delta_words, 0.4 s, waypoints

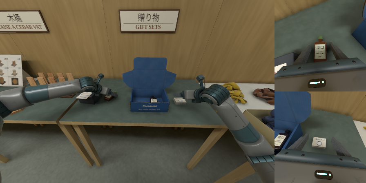R 320 369 521, -1 57 82, 100 -1 1, 103. L -210 430 608, 25 72 65, 93 0 -36, 84. Base. Head 6 33. Camera 1292, 0 55 84, 100 0 0

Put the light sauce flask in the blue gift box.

R right 0 L right 0 close 45 B500500500 E499500
